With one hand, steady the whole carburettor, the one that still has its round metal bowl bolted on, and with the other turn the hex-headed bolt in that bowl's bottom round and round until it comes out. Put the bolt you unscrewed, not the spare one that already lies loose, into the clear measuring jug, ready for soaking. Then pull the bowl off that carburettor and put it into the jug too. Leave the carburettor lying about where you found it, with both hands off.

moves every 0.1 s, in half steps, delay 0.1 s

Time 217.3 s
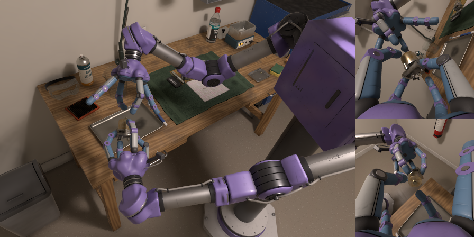C548 R470671407495566425439557554035t500462672i643500661m500517663r362500664 L469684391474500597592532524038t500527676i560500679m496470678r441500678

Rt500510493
Rt500510498
Rt500508500
Rt500504497m500493495r497500497
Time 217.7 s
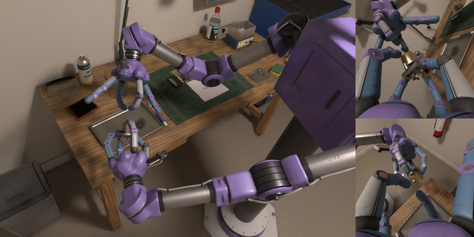C548 R470671407495566425439558554023t500475663i645500658m500518663r358500661 L469684391474500597592532524038t500527676i560500679m496470678r441500678

Rt500512491i497500503m500480485r500501500
R500502500498500502500t500504501i500500499m500501501r496500496
R501506496492504508500i501500499
R502512491483508516500t500497505
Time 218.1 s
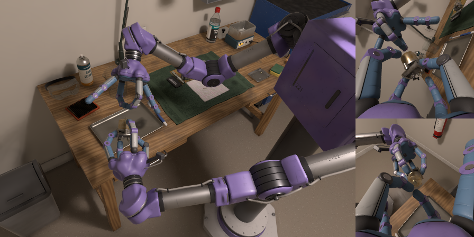C548 R469671407494565424438557554007t500483660i644500659m500510658r359500662 L469684391474500597592532524038t500527676i560500679m496470678r441500678

R502514489481512523500t500501501r497500497
R502514489479512523500
R504514489479510523500r497500497
R502514491482510519500r494500495
